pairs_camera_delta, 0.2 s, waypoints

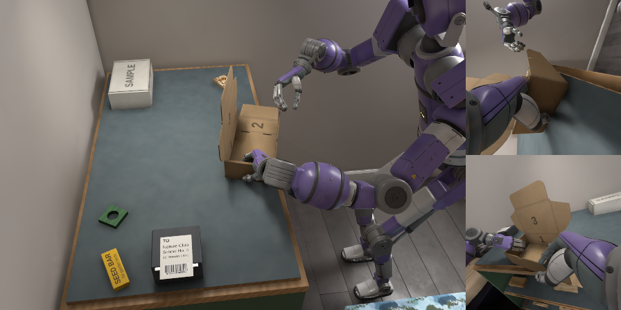R 187 -162 1335, 8 99 -15, -100 7 -7, 16, tips 15 31 124, 21 62 125, 4 63 125, -13 63 121. L 40 61 1231, -58 43 69, -21 74 -63, 3, tips 16 -36 123, 21 -54 126, 2 -54 126, -13 -55 122. Base. Camera 1796, 0 -72 -69

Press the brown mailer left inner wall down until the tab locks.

R: position x=+0 y=+0 z=+0 thumb thumb_x=+0 thumb_y=+0 thumb_z=+0 index index_x=+0 index_y=+1 index_z=+0 middle middle_x=+0 middle_y=-1 middle_z=+0 ring ring_x=+0 ring_y=+0 ring_z=+0 | L: position x=+0 y=+1 z=+1 rotation rx=-0.2 ry=+0.0 rz=+0.0 grip=-3 thumb thumb_x=+2 thumb_y=-36 thumb_z=-20 index index_x=-3 index_y=+25 index_z=-13 middle middle_x=+2 middle_y=+12 middle_z=-6 ring ring_x=+1 ring_y=+4 ring_z=-2 | base forward=+0 left=+0 turn_left=+0.0
